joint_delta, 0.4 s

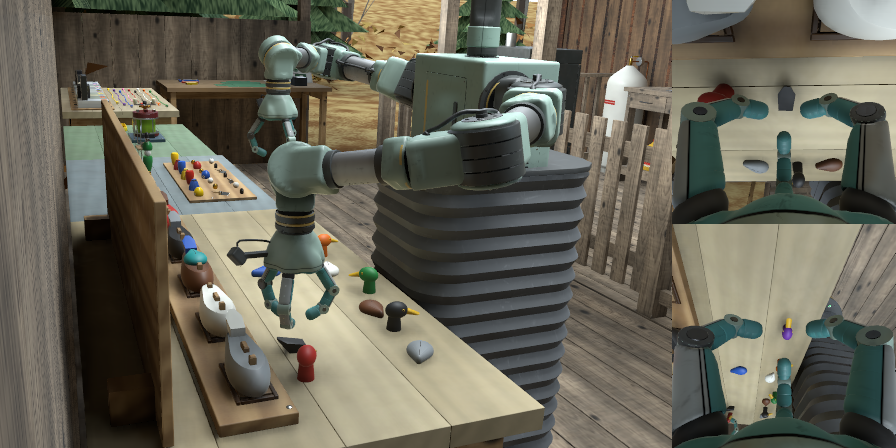R joints 114 78 -106 129 -118 114 31, 340 -373 185, 0 1 -100, -95 32 1, 54, tips 0 -34 135, 30 17 136, -30 18 137. L joints 87 48 -100 96 -121 94 -41, 511 288 53, -1 0 -100, 48 -88 -1, 39, tips 0 28 133, 23 -14 132, -24 -14 133. Torso joints 403. Base. Camera 829 1242 507, -36 -89 -28, -93 36 4

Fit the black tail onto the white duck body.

R499501499501499499501501t500500500i500501500m500500500 L481504500513492482501501t500500500i500500500m500500500 B500500500
